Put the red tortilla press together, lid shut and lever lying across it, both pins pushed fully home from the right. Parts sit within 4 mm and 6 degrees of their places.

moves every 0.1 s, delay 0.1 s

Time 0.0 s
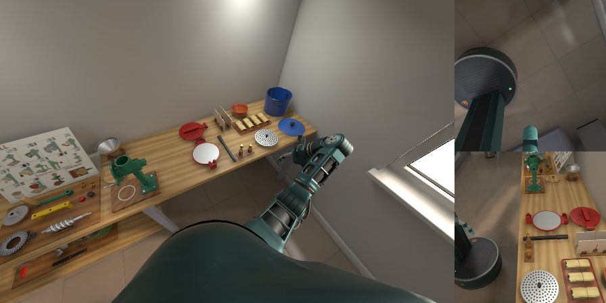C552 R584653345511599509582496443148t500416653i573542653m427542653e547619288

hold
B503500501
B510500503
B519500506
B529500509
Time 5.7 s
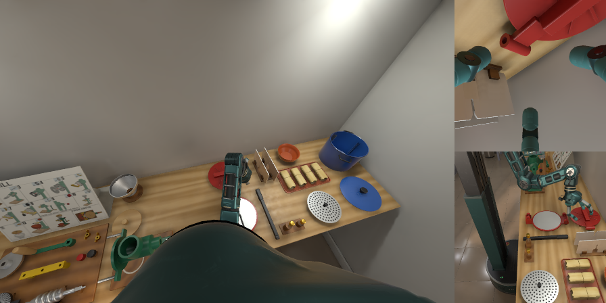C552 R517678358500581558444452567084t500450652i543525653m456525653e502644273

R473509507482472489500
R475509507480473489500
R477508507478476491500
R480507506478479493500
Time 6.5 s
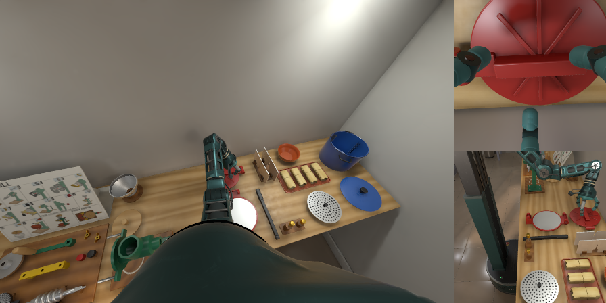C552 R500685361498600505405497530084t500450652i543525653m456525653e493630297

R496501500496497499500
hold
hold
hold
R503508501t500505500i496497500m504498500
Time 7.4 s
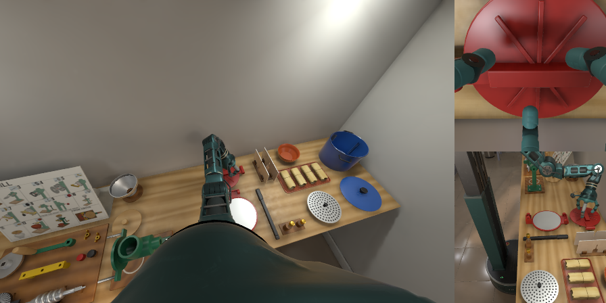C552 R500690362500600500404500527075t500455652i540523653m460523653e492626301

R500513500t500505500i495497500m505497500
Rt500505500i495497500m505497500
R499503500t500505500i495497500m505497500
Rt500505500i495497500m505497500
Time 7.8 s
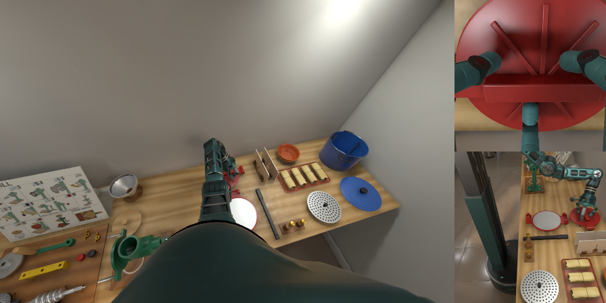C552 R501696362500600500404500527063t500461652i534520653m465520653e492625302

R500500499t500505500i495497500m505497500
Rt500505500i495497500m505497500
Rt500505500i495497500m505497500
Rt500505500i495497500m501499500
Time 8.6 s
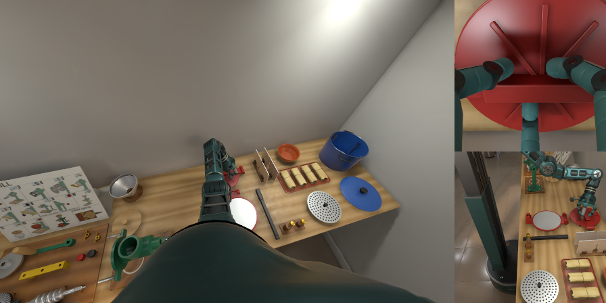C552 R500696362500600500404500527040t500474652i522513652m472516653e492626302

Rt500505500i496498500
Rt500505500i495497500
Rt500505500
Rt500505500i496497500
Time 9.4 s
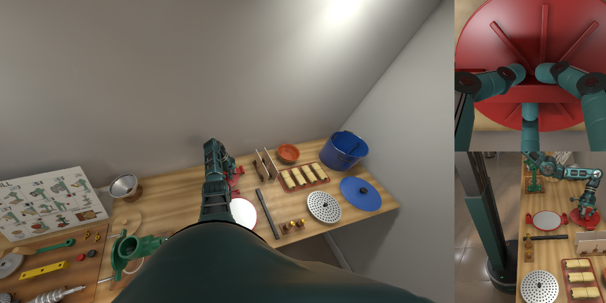C552 R500696362500600500404500527024t500486652i512507653m472516653e492626302

Rt500505500i495497499
Rt500499499i494497499
Rt500506496i491495494m511494496
Rt500519488i477487482m528484486
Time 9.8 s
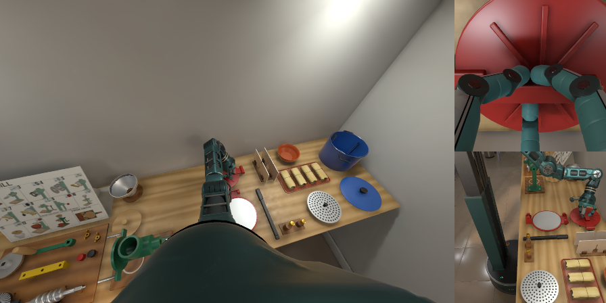C552 R500696362500600500404500527019t500490653i508505653m471517653e491626302

Rt500529480i466481467m540477473
Rt500527481i466481467m541476472
Rt500521487i472484476m534480480
Rt500519488i473485477m532481482
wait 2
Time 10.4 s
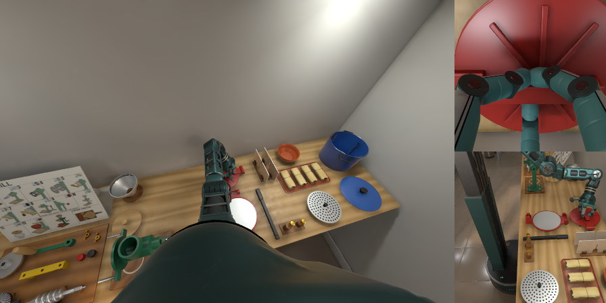C552 R500696362500600500404500527013t500494650i506503651m473516652e492626302

hold
R500498501
hold
Rt500520487i471484474m534481480
Rt500523484i468482469m538479476
Rt500526482i465481464m541477472
Rt500527481i464480462m542476470
R500497501i464480462
R500496501i465480463
R500494501
R500491501
R500486501t500528478
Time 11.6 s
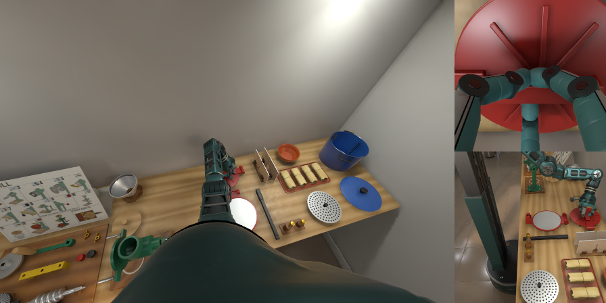C552 R500696361500600500404500527012t500494650i505503651m473516652e492625301

R500480500
R501474499501498500500
R503465497501495500500t500528479
R505467496501490500500
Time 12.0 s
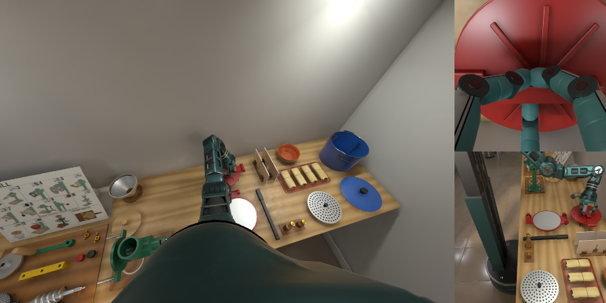C552 R501689361500600499403500525012t500494650i505503651m473516652e492626301

R508477495501484500500
R510489493500480500500
R511492494501478500500
R511492494501478500500
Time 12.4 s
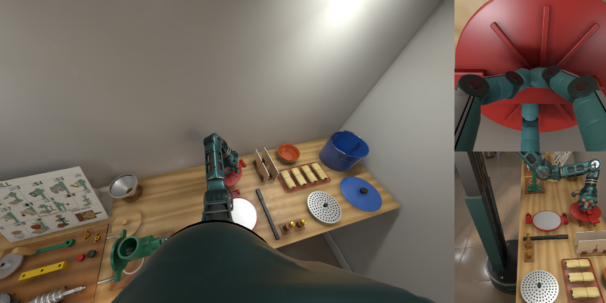C552 R504682359500600499400500501012t500494650i505503651m473516652e493631295

R510492493501478500500
R510491493502478501500
R510492493502478501500
R511492493501479500500
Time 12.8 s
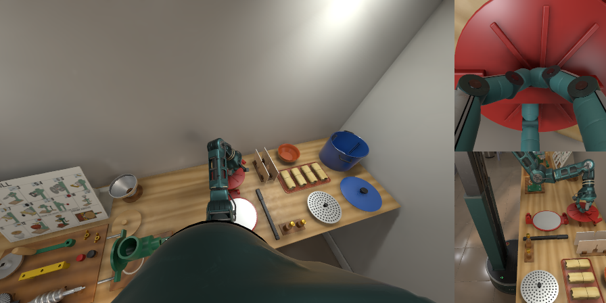C552 R508681357500600499405500470012t500494650i505503651m473516652e495636288

R511492493501479500500
R510491493501479501500
R510491493501478501500
R510491493501478501500
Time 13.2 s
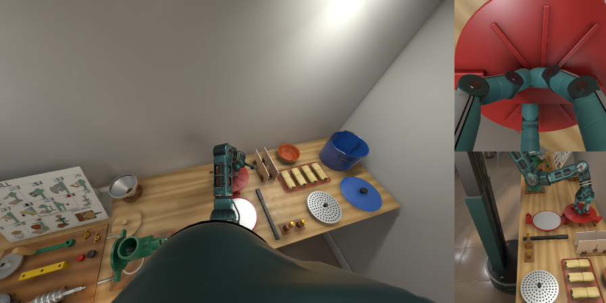C552 R513680354500600499418500442012t500494650i505503651m473516652e498640281

R510492493501478501500
R510492493501479501500
R510492493501479500500
R510491493501481500500
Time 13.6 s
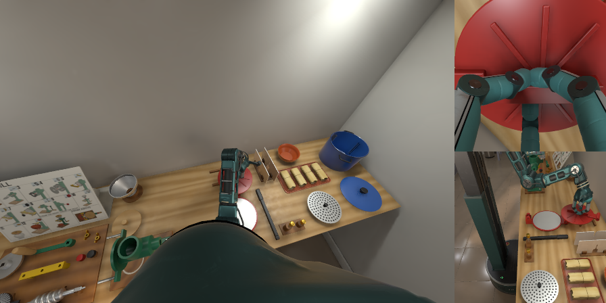C552 R517679352500600499440500420012t500494650i505503651m473516652e501642276

R508492494501483501500
R506493495501486501500
R505494496500489501500
R503494497500494501500
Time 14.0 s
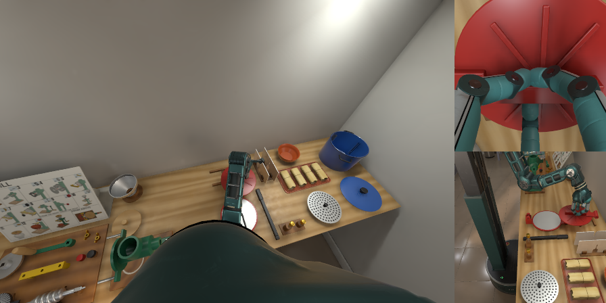C552 R520678350500600500458500409012t500494650i505503651m473516652e503644273

R501494498
hold
R499494499500500501500
hold
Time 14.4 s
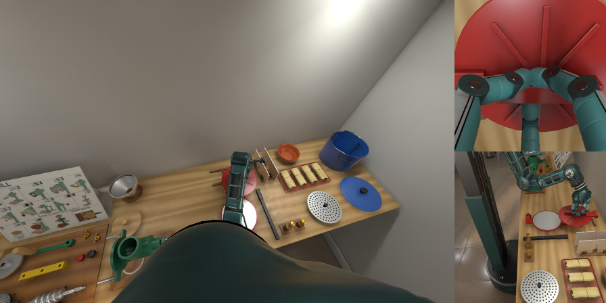C552 R521678350500600500463500407012t500494650i505503651m473516652e504644272

R500495499
B496500501
B485500505
B470500511
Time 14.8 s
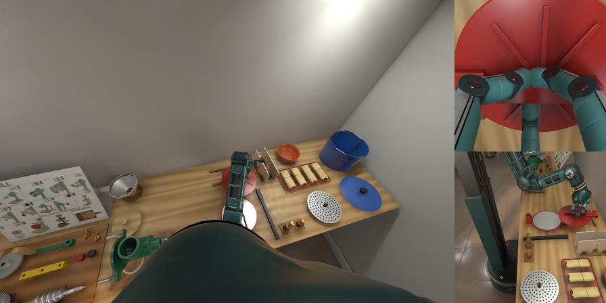C552 R521678349500600500463500407012t500494650i505503651m473516652e504644272

B455499517
B445499521
B441499522
R500493496 B443499520
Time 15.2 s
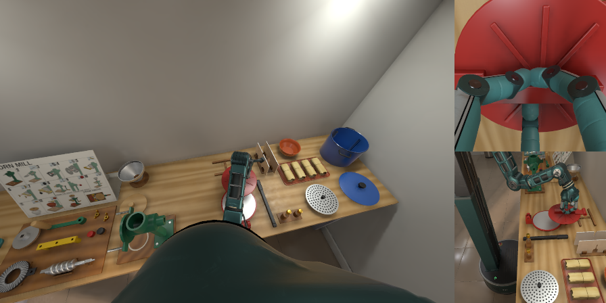C552 R521678350500600500463500407012t500494650i505503651m473516652e504644275

B450499518
B462499514
B478500508
hold
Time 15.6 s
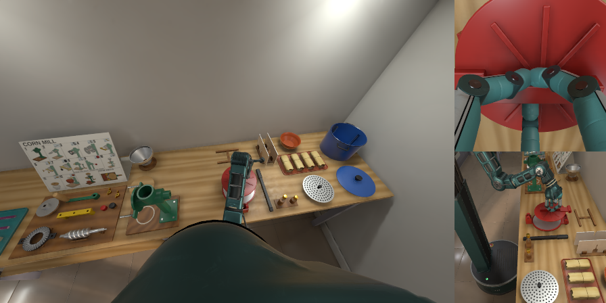C552 R520677350500600500463500407012t500494650i505503651m473516652e503644275

hold
hold
R500496501
hold
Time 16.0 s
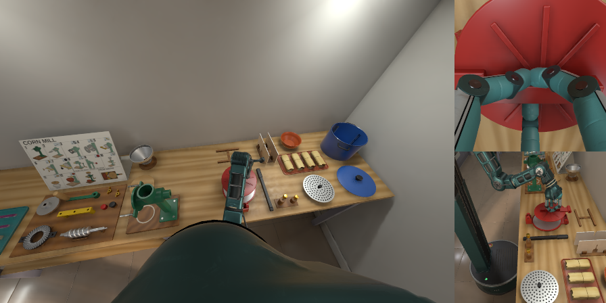C552 R521678349500600500463500407012t500494650i505503651m473516652e504644271

hold
hold
hold
hold
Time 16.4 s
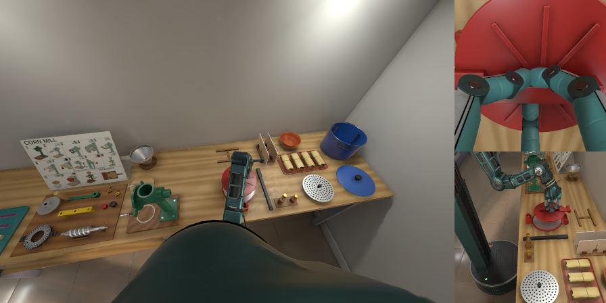C552 R521678350500600500463500407012t500494650i505503651m473516652e504644273

hold
R502497494
R503500491
R503502492
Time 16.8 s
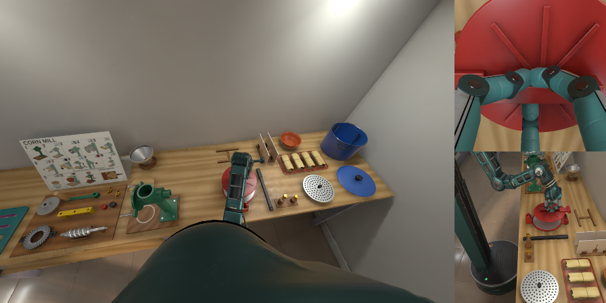C552 R521678349500600500463500407012t500494650i505503651m473516652e504644272

R501502496
hold
hold
hold
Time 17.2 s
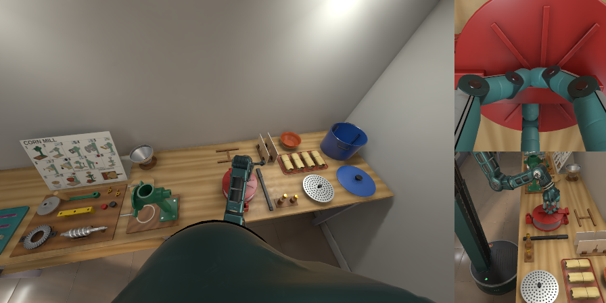C552 R522681348500600500463500407012t500494650i505503651m473516652e504645269

hold
hold
hold
R500495498
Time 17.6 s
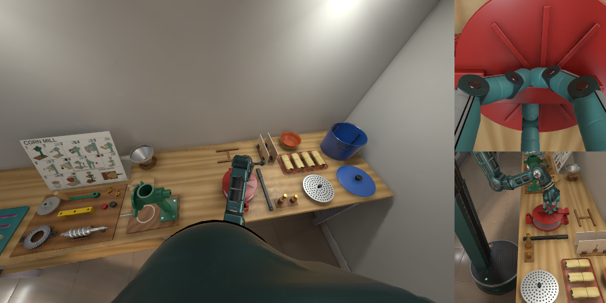C552 R522681348500600500463500407012t500494650i505503651m473516652e504645270

hold
hold
R499495498
hold
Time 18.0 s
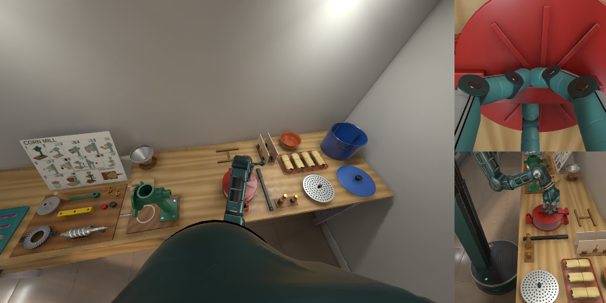C552 R522681347500600500463500407012t500494650i505503651m473516652e504645269

hold
R500499499500499501500
R499503498499499502500
R500507497499499502500
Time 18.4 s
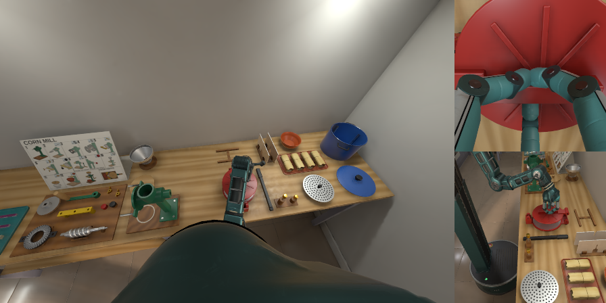C552 R522682347499600500464499407012t500494650i505503651m473516652e504645269

R501507497
R501507498500499501500
R500506498
R500504499
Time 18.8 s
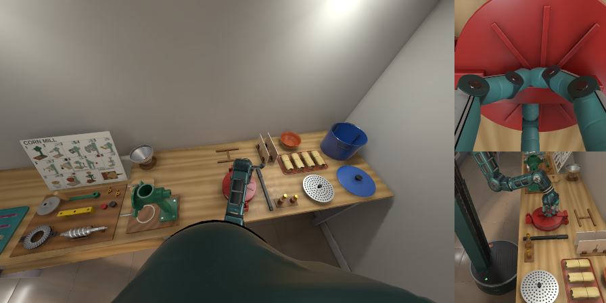C552 R522687347498600498465498406012t500494650i505503651m473516652e504645268

R500503499
R498501499
R497501498
R498502498
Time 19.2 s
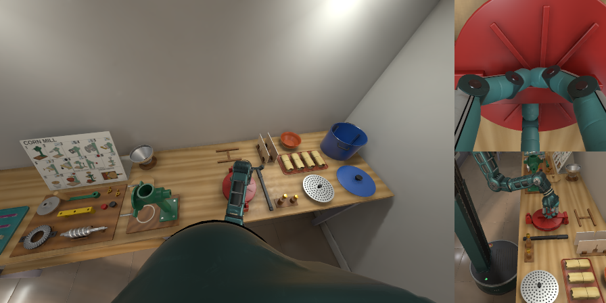C552 R521690346498600499465498406012t500494650i505503651m473516652e504645267

R500503498
R500503498
R500503498
R499502499
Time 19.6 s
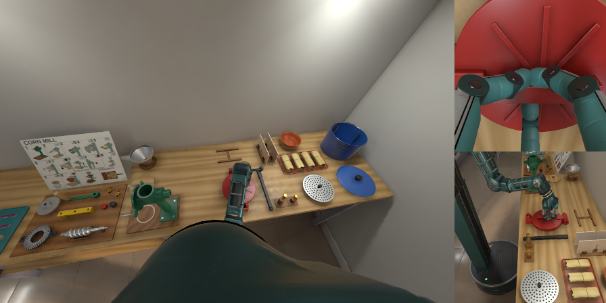C552 R521694346498600499465498406012t500494650i505503651m473516652e503646266

R499501499
hold
hold
R500495500
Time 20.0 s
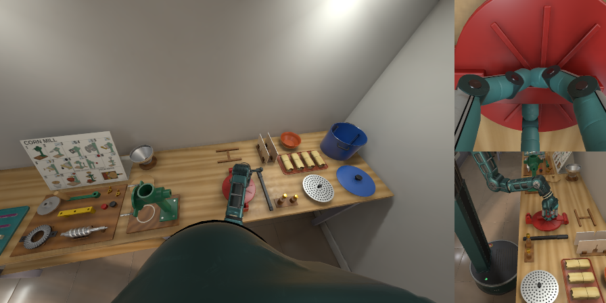C552 R521695347498600499465498406012t500494650i505503651m473516652e503646266

hold
hold
hold
hold
R500500499500500500500t500526480i467481466m540477472
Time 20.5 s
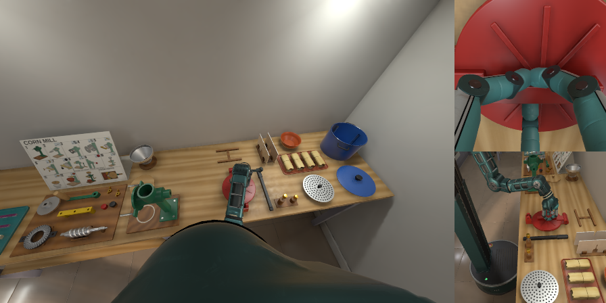C552 R521695346498600499465498406012t500494650i505503651m473516652e503646266

R500501499t500508492i484491484m527484485
R500501498t500478501i515509499m504498497
Rt500467502i533519502m490506500
R500501498t500460503i537521503m487507500
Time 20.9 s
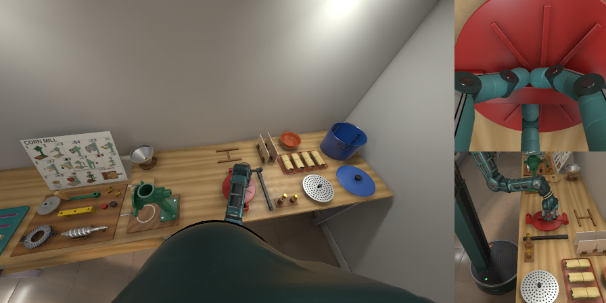C552 R521695347498600499465499406023t500484650i510506649m473516652e503646267

Rt500476501i526515502m486508501
Rt500491500i511506500m494503500
Rt500500501i504502500m499500500
hold
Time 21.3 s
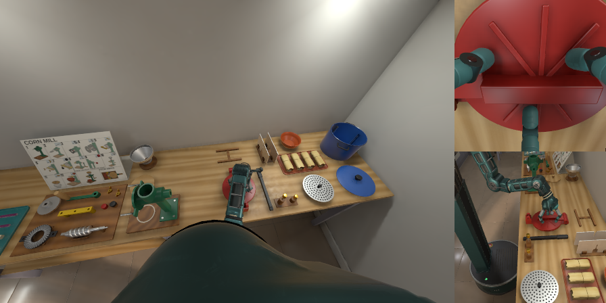C552 R521695347498600499465498406076t500453652i540523652m460523652e503646267

Rt500502500
R500501500i500500501
Rt500501500
R500499500
R500493500
R501485500500501500500i499500500
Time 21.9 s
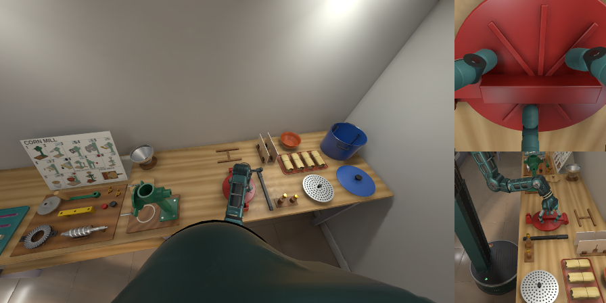C552 R521695346498600498465498406074t500456653i540523653m461523652e503646267

R505476500500505500500
R511474500500511500500
R521480500500521499500i499499500
R529489500500529499500
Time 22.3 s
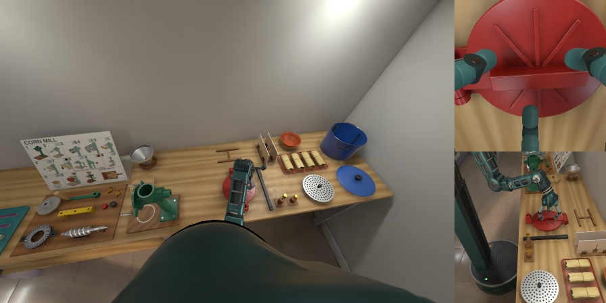C552 R524686346498600499455498411073t500456653i539523652m461523652e504645268

R532496500500532499500
R532500500500532499500
R532503500500533499500
R531506500500532499500
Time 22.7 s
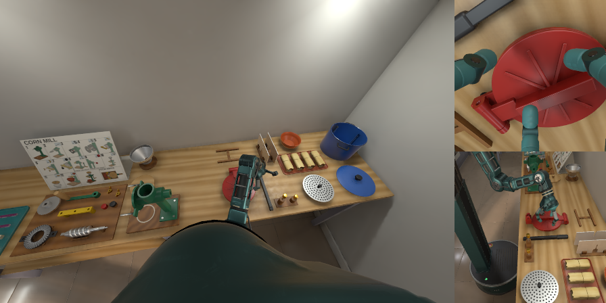C552 R537684346499600500420499440073t500456653i539522653m461523652e507643273

R529508500500529499500
R525509501500525499500
R519508500500519499500
R512506500500513499500
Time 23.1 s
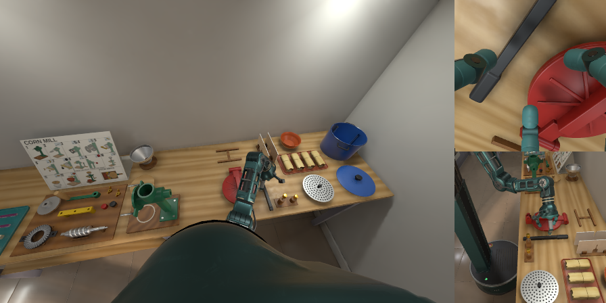C552 R549688346499600500403499476073t500456653i539522653m461523652e511640280

R506503500500507499500
hold
hold
hold
hold
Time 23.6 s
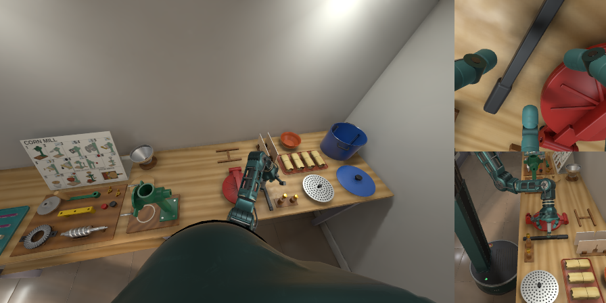C552 R551689346500600500401500484073t500456653i539522653m461523652e512639282

hold
R499501501
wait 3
R500509500t500504500i497498500m503498500
R501518500t500505500i496497500m504498500
